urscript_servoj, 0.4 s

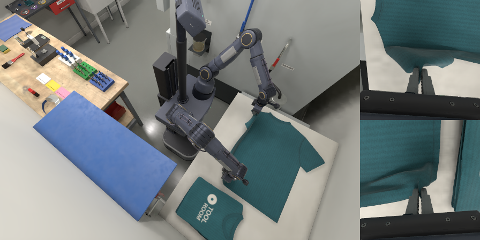R joints 7 42 -6 86 -20 58 3, 495 -302 945, -14 1 -99, -1 -100 0, 5. L joints -7 29 7 102 -30 54 30, 467 153 1030, 6 0 -100, -1 -100 0, 5. Torso joints 591. Base. Camera 364 -553 2055, -26 33 -91, 83 56 -3
servoj([0.1172, 0.7314, -0.1005, 1.5079, -0.3524, 1.0052, 0.0464]) # right
rq_move(244) # right
servoj([-0.1213, 0.5127, 0.1170, 1.7801, -0.5193, 0.9364, 0.5302]) # left
rq_move(243) # left
set_torso([0.591])
set_base([0.000, 0.000, 0.0000])

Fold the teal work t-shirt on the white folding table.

servoj([0.1151, 0.8256, -0.0912, 1.3086, -0.3293, 1.1552, 0.0188]) # right
rq_move(240) # right
servoj([-0.1158, 0.6462, 0.1154, 1.5100, -0.5066, 1.0368, 0.4532]) # left
rq_move(238) # left
set_base([0.000, 0.000, 0.0003])
